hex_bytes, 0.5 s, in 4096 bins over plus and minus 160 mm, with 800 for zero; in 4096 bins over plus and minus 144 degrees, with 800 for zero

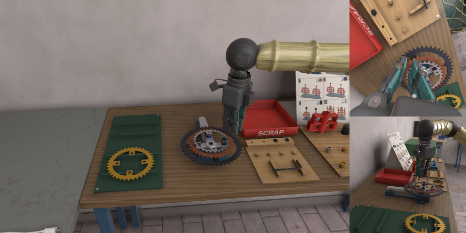R 177 446 629, 0 100 0, -67 0 -74, 15. Camera 558, -1 55 84, 100 2 0

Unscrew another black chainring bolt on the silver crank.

66BAEE80B7FF800AEFDE2
